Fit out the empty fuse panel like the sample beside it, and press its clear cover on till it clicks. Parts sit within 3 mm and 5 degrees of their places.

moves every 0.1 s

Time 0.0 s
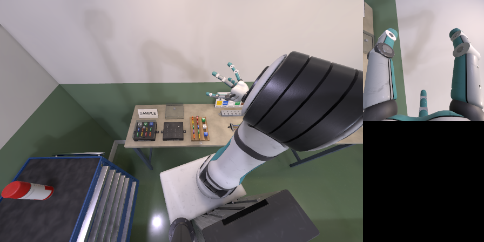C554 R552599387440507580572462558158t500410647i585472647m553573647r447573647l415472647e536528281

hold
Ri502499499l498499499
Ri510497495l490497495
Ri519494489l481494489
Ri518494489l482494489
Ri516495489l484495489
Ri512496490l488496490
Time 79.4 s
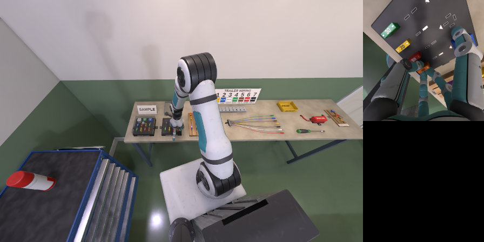C554 R493703381500600500600500501009t500487646i589471645m507511646r493510646l406470644e512552334

R507482502t500496499i506498497m502503499r497503499l495498497
R514480505t500491500i512496493m505506500r496506500l490496493
R523486510t500492501i513496492l487495490
R531494514500501500500i513496492m504505501r497505501
R540499518i510497493l495498496
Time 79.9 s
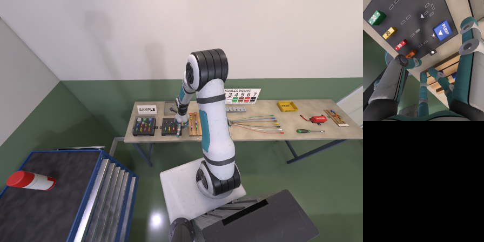C554 R504696387500600500600500500024t500480646i605466636m512516646r488516646l393465635e518548332

R546500520500501500500i509497493l496499496
R548500521i507498494l496499496
R546500521501501500500
R539506518l494498495
R531513513500501499500
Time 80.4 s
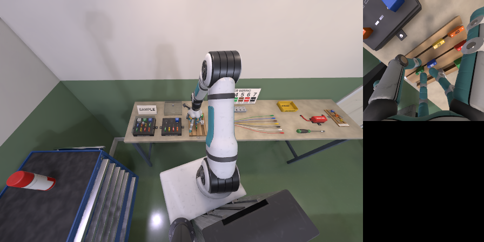C554 R527698397499600500600501499026t500479646i612464629m512517646r488517646l392465633e530551338

R521515509
R513513505
R506508502501500500500l497499497
R502502500
hold
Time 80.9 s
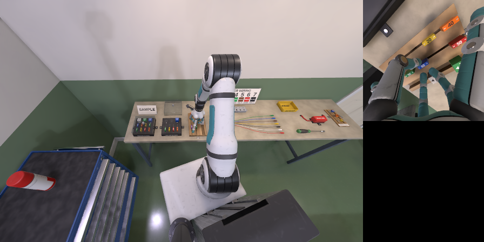C554 R533703399499600500600501498026t500479646i613464629m512517646r488517646l389464631e533556342

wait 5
R500500499
hold
R500499499
hold
R500500499t500501500m499499500r501499500l498500498
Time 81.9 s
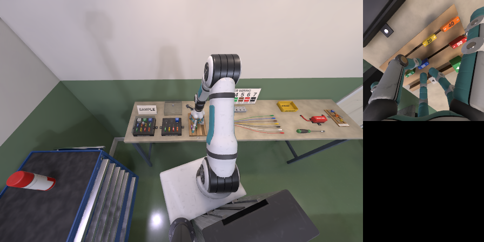C554 R532703399500600500600500498026t500479646i613464629m512517646r488517646l389464631e533556342

R500503499t500504500m498496500r503496500
R500506500500499500500
R500507500t500504500m497496500r503496500l498499498
R500505500500499500500t500504500m497496500r503496500
R500502499t500504500m497496500r503496500
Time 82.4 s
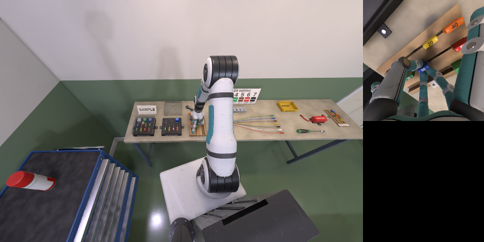C554 R532706399500600500600500500014t500485646i613464629m509512647r491512647l389464631e533558344

Rt500504500m497496500r503496500
Rt500504500m497496500r503495500
Rt500504501m497496500r503495500
R501494499t500501500m499499499r501498499
R499486499t500514491i497501502m491489491r509489491l501500501
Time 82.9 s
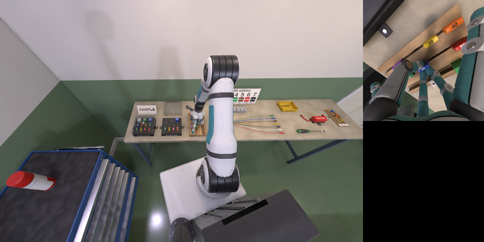C554 R532705399500600500600500500008t500487648i613464629m507510648r493509648l388464630e533557344

R493475499t500527478i494502505m485479481r516479480l503501503
R486468497t500534469m481474473r520474472l506502505
R475472495t500532471i494502505m481475475r519474474l508503506
R465480494t500532472i494502505m481474475l507502506
R456490494i494502505l506502505
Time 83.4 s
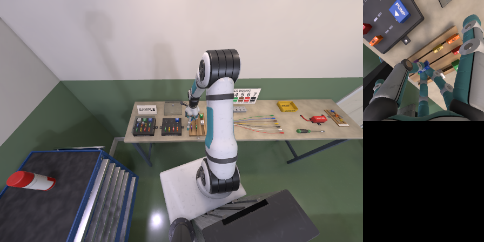C554 R519692398500600500600500500004t500490645i604466636m506508646r495508646l396466637e528550336

R450497493i494502504l506502504
R447499492t500531473i494502504r518473474
R447499492i493502504l502501502
R447499492i493502504l504501502
R448500492i493502504l505502503
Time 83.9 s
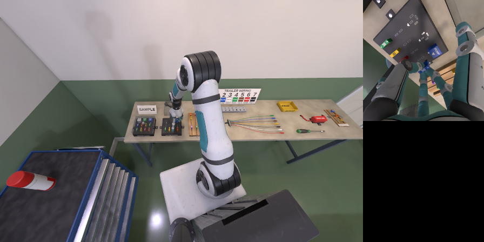C554 R490692394500600500600500500004t500490645i595469642m506508646r495508646l403468641e514550333

R451500492i494502503l503501502
R456501493i495501502l503501502
R466507495
R476515496l501500500
R487517497
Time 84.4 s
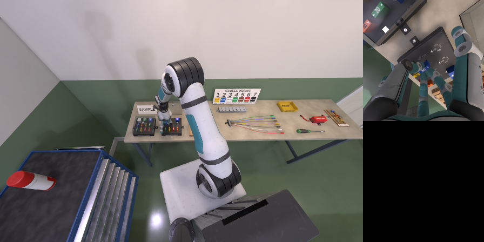C554 R470697392500600500600500500004t500490645i589471645m506508646r495508646l407470644e503555334

R495514499
R500507499l502501501
R501501499
hold
Rl503501501
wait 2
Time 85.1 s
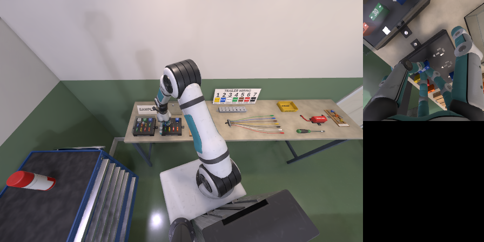C554 R469700392500600500600500500004t500490645i589471645m506508646r495508646l411471645e501558336

hold
hold
R502499500
hold
R502499499
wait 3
R501499499500499500500
R501500499500498500500
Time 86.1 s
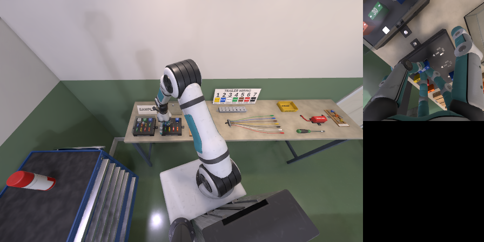C554 R470700392500600500600500500004t500490645i589471645m506508646r495508646l411471645e501558336

R501502499
R501504500
R501504500
R502504500
R501505499
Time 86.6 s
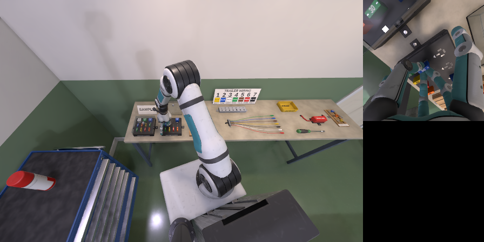C554 R470702392500600500600500502004t500490645i589471645m506508646r495508646l411471645e501559337

R501506499
R501506499t500531474r518472473
R501507499
R501508499
R501508499
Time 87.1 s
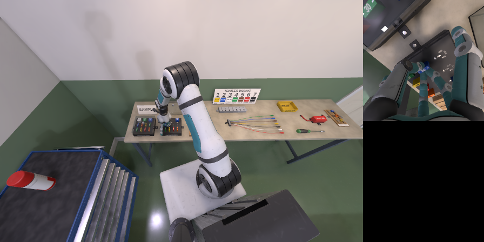C554 R469704392500600500600500502004t500490645i589471645m506508646r495508646l411471645e500560338

R502509499
R502510499t500532472r519474474
R502511499
hold
hold
R502505499t500518488m490486489r510485489
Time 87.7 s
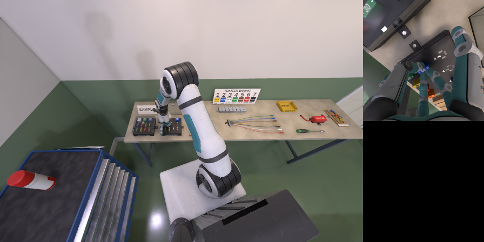C554 R469704393500600501600500502003t500490645i589471645m506508646r495508646l411471645e500561339

R502500499t500500501m500499500r500499500
R502499499t500499500m500501500r500501500
R502499499
R502495499t500500498m500500499r500500499
R503489499t500500499m500500499r500500499
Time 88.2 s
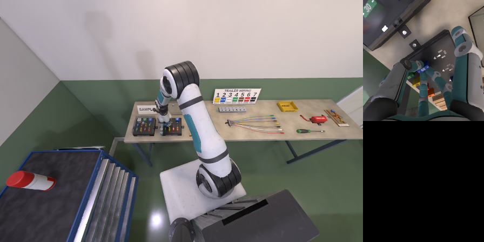C554 R470703392500600500600500502009t500487646i589471645m507510646r493510647l411471645e501560337

R506483502t500497499i502500499m502503499r498503499l498500499
R512481506t500492500i511496494m504507500r495507500l488496494
R520487510t500492501i516495491m505507501l487496492
R527494515t500495501l485495490
R535498520500501500500i512496491l487496490
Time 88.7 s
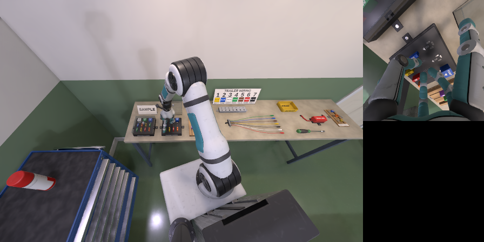C554 R477696396500600500600500502024t500479646i602466638m511516646r489516646l399467638e506556336

R540499523i510497492
R543499524500501500500l493498494
R544499524500501499500
R544499524500501499500l498499498
R544499525
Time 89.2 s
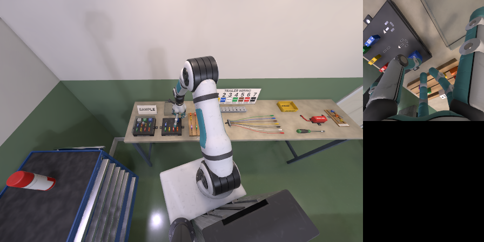C554 R500696409500600500600500500026t500479646i612463630m512517647r488516646l388464630e517558342

R543500524500501500500
R540501523
R534508519501501500500
R527514514
R518515509
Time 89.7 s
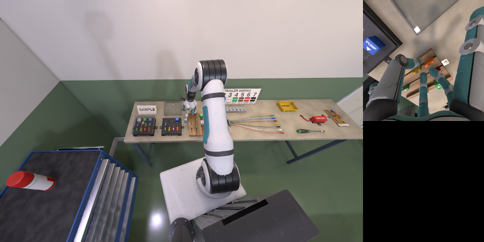C554 R520700420499600500600501498026t500479646i612463630m512517647r488517646l387464629e527564349

R511512506
R505506502
hold
R500499499
hold
